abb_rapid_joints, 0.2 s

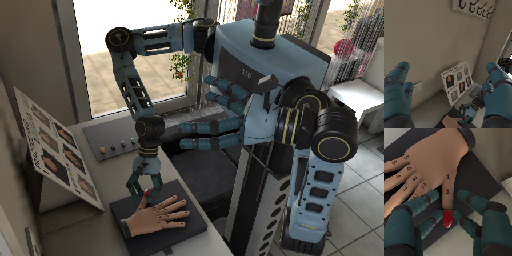R joints 84 33 -116 115 -129 48 -40, 412 -19 959, 27 31 -91, 75 -66 0, 26, tips 19 -21 132, 19 21 131, -19 14 132, -19 -16 132. L joints 38 33 28 129 -86 91 -86, 411 231 1451, 61 -79 -10, -78 -62 11, 112, tips 19 66 131, 19 -66 131, -19 -66 131, -19 66 131. Torso joints 841. Base. Camera 695 618 1804, -44 -63 -63, -85 53 6
T_ROB_R: MoveAbsJ [84.0,32.6,-116.2,115.3,-128.9,48.3,-39.6], vmax, fine, tool0;
T_ROB_R: g_MoveTo 26.4;
T_ROB_R: Set_thumb [18.6,-21.1,131.6];
T_ROB_R: Set_index [18.6,21.5,131.3];
T_ROB_R: Set_middle [-18.6,14.2,131.6];
T_ROB_R: Set_ring [-18.6,-15.8,132.0];
T_ROB_L: MoveAbsJ [38.4,33.4,28.1,129.4,-85.5,90.5,-86.1], vmax, fine, tool0;
T_ROB_L: g_MoveTo 111.7;
T_ROB_L: Set_thumb [18.6,66.1,131.0];
T_ROB_L: Set_index [18.6,-66.2,131.0];
T_ROB_L: Set_middle [-18.6,-66.2,131.0];
T_ROB_L: Set_ring [-18.6,66.2,131.0];
Set_torso [841.4];
Set_base [0.0,0.0,0.0];

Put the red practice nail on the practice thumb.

T_ROB_R: MoveAbsJ [83.5,32.2,-116.1,114.8,-129.4,48.5,-38.8], vmax, fine, tool0;
T_ROB_R: g_MoveTo 26.1;
T_ROB_R: Set_middle [-18.6,6.9,129.2];
T_ROB_R: Set_ring [-18.6,-8.8,129.6];
Set_base [0.1,-0.1,0.0];
